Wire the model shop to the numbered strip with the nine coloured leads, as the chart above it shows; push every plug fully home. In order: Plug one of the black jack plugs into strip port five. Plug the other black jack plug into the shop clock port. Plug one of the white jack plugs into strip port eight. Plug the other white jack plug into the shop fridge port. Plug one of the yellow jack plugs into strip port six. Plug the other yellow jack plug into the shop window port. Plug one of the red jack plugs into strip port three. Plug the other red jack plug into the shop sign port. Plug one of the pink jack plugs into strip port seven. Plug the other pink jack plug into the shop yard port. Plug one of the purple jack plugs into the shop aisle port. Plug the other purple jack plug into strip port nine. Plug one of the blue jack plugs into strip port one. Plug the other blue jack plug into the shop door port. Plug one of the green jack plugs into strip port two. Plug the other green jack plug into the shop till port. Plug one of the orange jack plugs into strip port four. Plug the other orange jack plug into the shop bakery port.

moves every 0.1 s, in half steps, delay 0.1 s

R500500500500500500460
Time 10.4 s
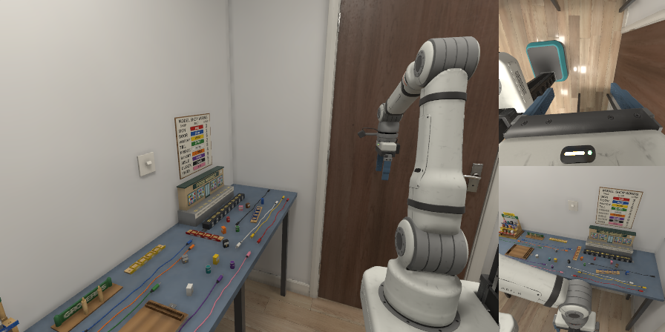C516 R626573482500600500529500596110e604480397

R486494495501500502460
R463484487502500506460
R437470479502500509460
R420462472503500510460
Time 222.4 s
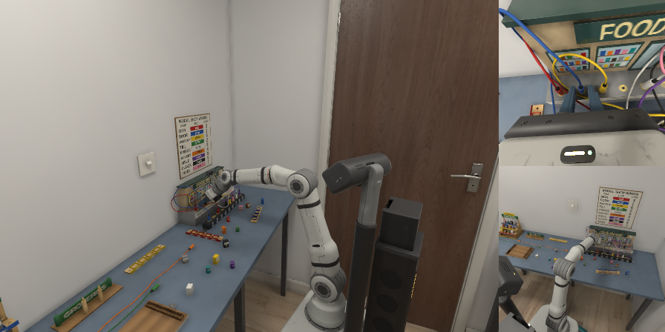C516 R436631550434570528539500592023e549577476

R536462485502496497500
R541454481503492495500
R545444479506486490500
R544442476508482484500
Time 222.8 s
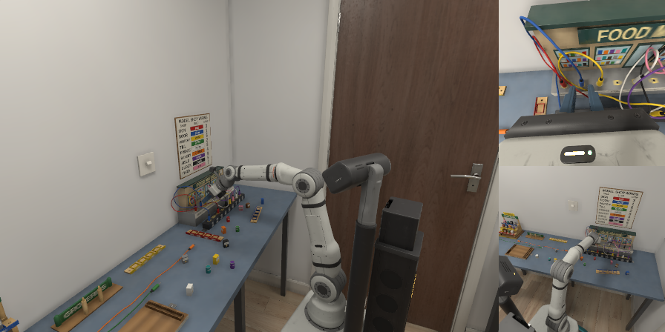C516 R444623546434571527535497593023e556575472

R534452465510476480500
R520464454511474479500
R504484438512472477500
R492502428512470477500
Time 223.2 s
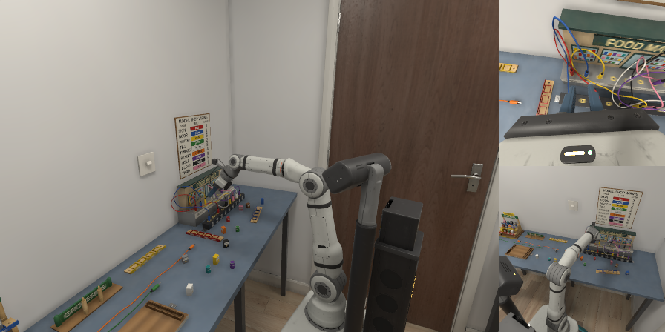C516 R450613538441578522517486597023e559574468

R483512420512470477500
R479516418512472477500
R476520416512472477500
R477520414512470477500
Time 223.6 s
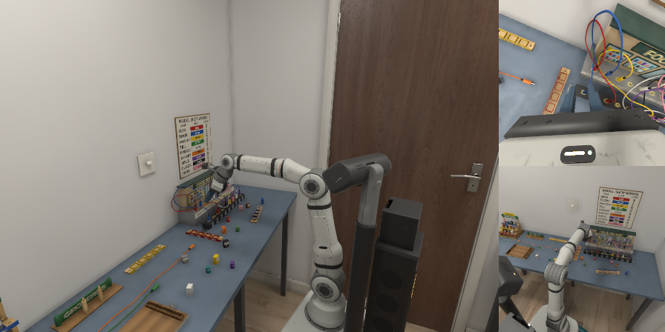C516 R446616521451585518492475597023e556574466

R477520414512470477500
R479520415512472477500
R478520417512472477500
R476520416512470477500
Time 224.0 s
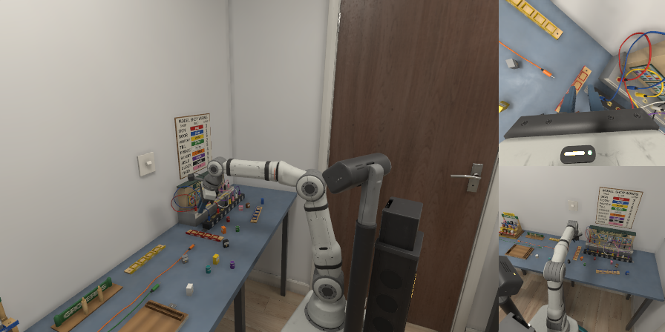C516 R441620502463591517467470589023e551575464

R476520416512470477500
R479520415511472476500
R479520415510472478500
R476520416511472479500
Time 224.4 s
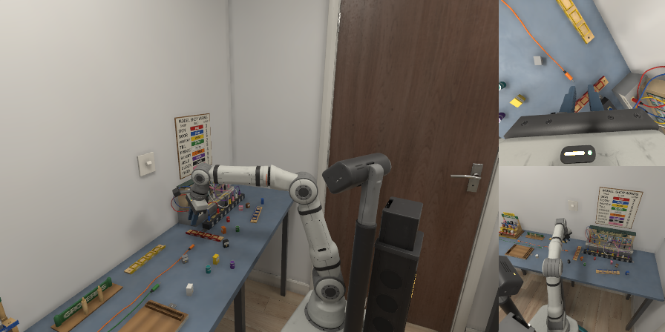C516 R437624486474595519446469579023e544576461

R476520416512470477500
R476520416512470477500
R478520417512472477500
R478518417512472477500
